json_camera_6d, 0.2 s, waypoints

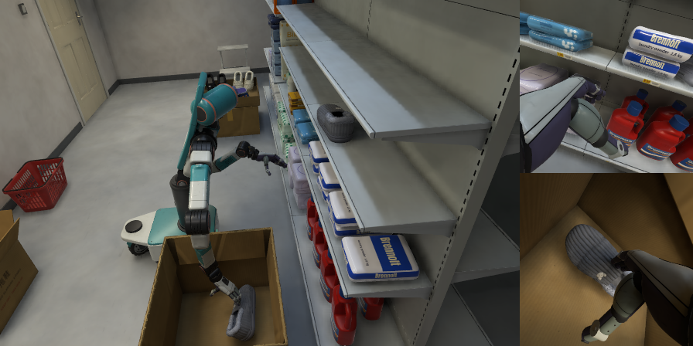R -170 617 1644, -18 90 40, 98 20 -3, 93, tips 15 -24 115, 21 117 110, 4 119 115, -12 119 111, -29 114 89. L 98 -22 1845, 52 83 -21, -81 41 -41, 93, tips 15 10 122, 21 -103 119, 4 -105 123, -13 -106 119, -28 -102 98. Camera 1559, -6 -83 -56
{"right": {"position": [-0.170, 0.617, 1.644], "rotation": [0.107, -0.388, 0.915, 0.978, 0.205, -0.027], "gripper": 0.093, "thumb": [0.015, -0.024, 0.115], "index": [0.021, 0.117, 0.110], "middle": [0.004, 0.119, 0.115], "ring": [-0.012, 0.119, 0.111], "little": [-0.029, 0.114, 0.089]}, "left": {"position": [0.098, -0.022, 1.845], "rotation": [0.252, -0.380, -0.890, -0.815, 0.413, -0.407], "gripper": 0.093, "thumb": [0.015, 0.010, 0.122], "index": [0.021, -0.103, 0.119], "middle": [0.004, -0.105, 0.123], "ring": [-0.013, -0.106, 0.119], "little": [-0.028, -0.102, 0.098]}}

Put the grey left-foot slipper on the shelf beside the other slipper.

{"right": {"position": [-0.169, 0.617, 1.644], "rotation": [0.105, -0.384, 0.917, 0.979, 0.200, -0.028], "gripper": 0.093, "thumb": [0.015, -0.024, 0.115], "index": [0.021, 0.116, 0.111], "middle": [0.004, 0.118, 0.114], "ring": [-0.012, 0.118, 0.111], "little": [-0.028, 0.114, 0.088]}, "left": {"position": [0.098, -0.022, 1.845], "rotation": [0.252, -0.380, -0.890, -0.814, 0.414, -0.407], "gripper": 0.093, "thumb": [0.015, 0.010, 0.122], "index": [0.021, -0.103, 0.119], "middle": [0.004, -0.105, 0.123], "ring": [-0.013, -0.106, 0.119], "little": [-0.028, -0.101, 0.098]}}
